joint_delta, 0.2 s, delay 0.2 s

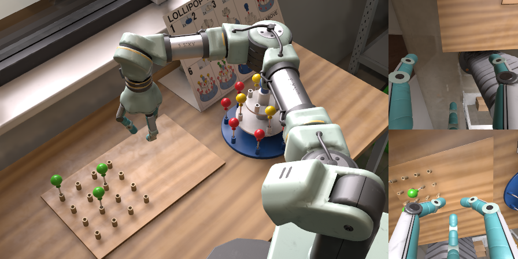R joints 91 67 -90 95 -126 111 -25, 473 -437 929, 0 0 -100, -95 -30 1, 34, tips 0 -26 146, 22 12 146, -21 13 147. L joints 116 41 -90 113 -107 121 -58, 415 180 1103, 0 0 -100, 0 -100 0, 142, tips 0 82 147, 71 -41 147, -71 -41 147. Torso joints 338. Base. Camera 87 348 1887, 21 -64 -74, -95 -31 0

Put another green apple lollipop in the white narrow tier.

R458346511391497459570500t500500500i500500500m500500500 L500500501501500500501500 B500500500
